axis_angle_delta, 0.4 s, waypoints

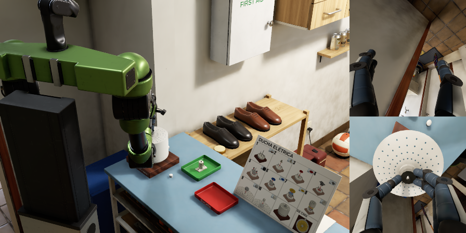R 620 -42 1063, 0 0 -100, -100 -7 0, 22, tips 0 -21 144, 12 20 147, -12 18 146. L 532 686 1112, 33 34 -88, -94 6 -33, 126, tips 0 75 145, 12 -74 147, -12 -74 147. Base. Camera -994 -765 2129, 82 30 -49, 34 -94 -2

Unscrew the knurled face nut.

right position: 0.1 -0.2 0.0; rotation: 0.00 0.00 -1.00 34.3; gripper: 3.0; thumb: 0.0 -0.4 0.0; index: 0.0 0.4 0.0; middle: 0.0 0.4 0.0
left position: 0.0 0.0 0.0; rotation: 0.75 -0.66 0.00 0.1
base: 0.0 0.1 0.0
